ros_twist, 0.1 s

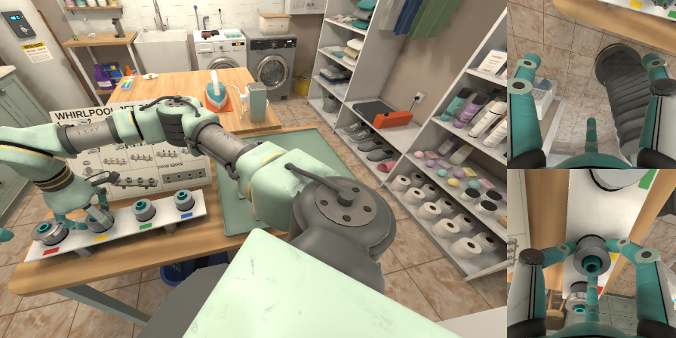R 564 -98 88, 0 0 -100, -51 86 0, 48, tips 0 -32 146, 29 14 147, -27 18 146. L 483 89 261, 0 0 -100, 0 -100 0, 142, tips 0 82 147, 71 -41 147, -71 -41 147. Base. Head -59 45. Camera 69 -70 558, 36 -61 -71, -86 -51 0

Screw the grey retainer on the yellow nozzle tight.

right_twist: {linear: {x: 0.002, y: 0.000, z: 0.015}, angular: {x: 0.00, y: 0.00, z: 0.00}}
right_gripper: {position: 0.059}
right_thumb: {thumb_x: 0.000, thumb_y: -0.022, thumb_z: 0.000}
right_index: {index_x: 0.027, index_y: 0.025, index_z: -0.004}
right_middle: {middle_x: -0.027, middle_y: 0.005, middle_z: 0.000}
left_twist: {linear: {x: 0.000, y: 0.000, z: 0.000}, angular: {x: 0.00, y: 0.00, z: 0.00}}
left_gripper: {position: 0.142}
left_thumb: {thumb_x: 0.000, thumb_y: 0.000, thumb_z: 0.000}
left_index: {index_x: 0.000, index_y: 0.000, index_z: 0.000}
left_middle: {middle_x: 0.000, middle_y: 0.000, middle_z: 0.000}
cmd_vel: {linear: {x: 0.000, y: 0.000}, angular: {z: 0.00}}
head: {pan: 0.00, tilt: 0.00}
